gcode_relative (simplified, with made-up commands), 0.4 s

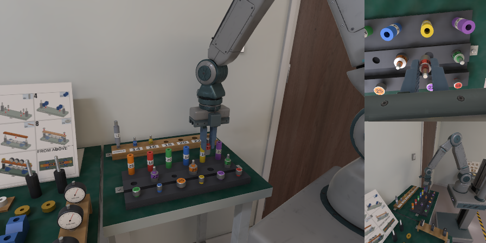R 454 48 88, 0 0 -100, -30 -95 0, 17. Base. Camera 12 471 392, 76 -55 -35, -59 -81 1

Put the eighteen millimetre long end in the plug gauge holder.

G91 G1 X92.2 Y8.7 Z12.5 A0.0 B0.0 C0.0 S0.5
